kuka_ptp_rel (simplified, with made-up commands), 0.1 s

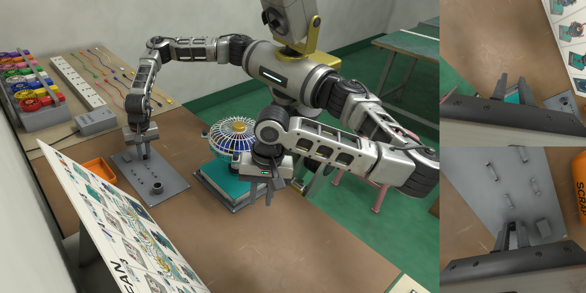R joints 87 47 -101 95 -93 76 -27, 466 -229 19, 0 0 -100, 97 -25 0, 15. L joints 94 61 -79 113 -83 102 -82, 395 263 181, 0 0 -100, 71 -70 0, 24. Torso joints 338. Base. Camera 780 585 718, -49 -61 -62, -79 61 2

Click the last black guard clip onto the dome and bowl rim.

R: PTP_REL {A1 0.93, A2 0.53, A3 0.40, A4 1.61, A5 0.39, A6 1.07, A7 1.43}
R: GRIP(0.0)
L: PTP_REL {A1 0.01, A2 0.06, A3 0.02, A4 0.07, A5 0.01, A6 -0.01, A7 0.02}
